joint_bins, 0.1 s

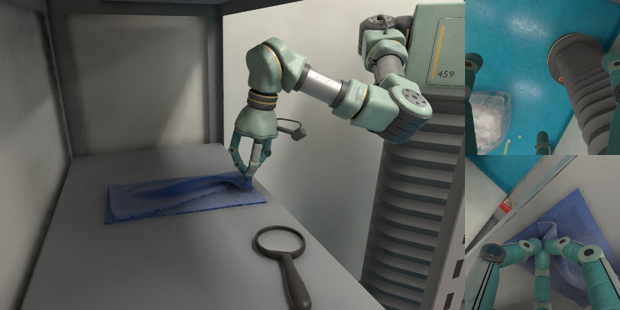R joints 64 -17 61 100 63 130 87, 481 -418 996, 0 -18 -98, 89 -45 8, 0, tips 0 -10 145, 8 6 144, -5 2 142. L joints 112 36 -96 116 -106 108 -45, 418 142 1151, 0 0 -100, 0 -100 0, 142, tips 0 82 147, 71 -41 147, -71 -41 147. Torso joints 449. Camera 1093 -154 1275, -84 -42 -34, -44 90 0

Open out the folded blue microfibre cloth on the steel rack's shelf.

138 132 139 125 120 132 118 0 128 128 128 128 128 128 128 128 128 128 128 128 128 128 128 128 255 128 128 128 128 128 128 128 128 128 128
